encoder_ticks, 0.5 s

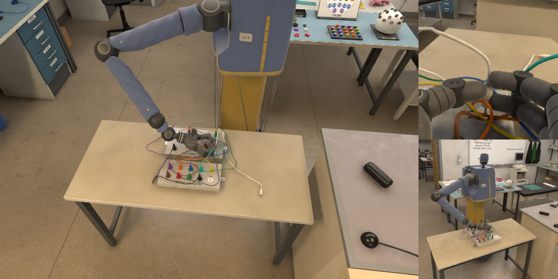R joints 69 72 -115 113 0 34 135, 561 -207 78, 11 95 -28, 99 -10 3, 2, tips 0 -13 158, 15 10 158, -15 12 160. Torso joints 727. Base. Camera 1490 -229 1249, -64 -1 -77, -1 100 0
2835,2862,739,3337,2047,2433,3584,2,0,-13,158,15,10,158,-15,12,160,727,0,0,2048

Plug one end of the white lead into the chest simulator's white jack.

2827,2857,739,3329,2052,2435,3580,0,0,10,141,15,-7,148,-15,-9,148,727,0,0,2048
